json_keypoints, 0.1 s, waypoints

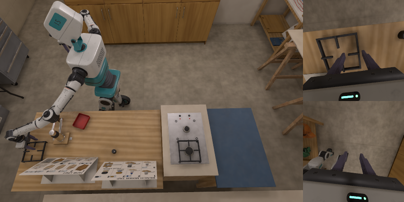R 400 -250 979, -1 0 -100, 12 -99 0, 50. L 403 688 850, 0 0 -100, 21 -98 0, 68. Base. Camera -629 893 2258, 8 -46 -88, -99 -14 -2
{"right": {"points": [400.9, -249.9, 1098.8, 396.0, -215.0, 978.8, 404.4, -285.0, 978.8]}, "left": {"points": [403.2, 688.2, 970.2, 411.9, 645.4, 850.1, 393.9, 731.3, 850.3]}, "base": [0.0, 0.0, 0.000]}

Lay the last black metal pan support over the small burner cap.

{"right": {"points": [399.8, -249.8, 1098.6, 394.9, -215.7, 978.3, 404.0, -285.7, 978.8]}, "left": {"points": [403.3, 687.3, 965.4, 412.2, 644.7, 845.2, 394.2, 730.6, 845.5]}, "base": [0.3, -0.2, 0.000]}
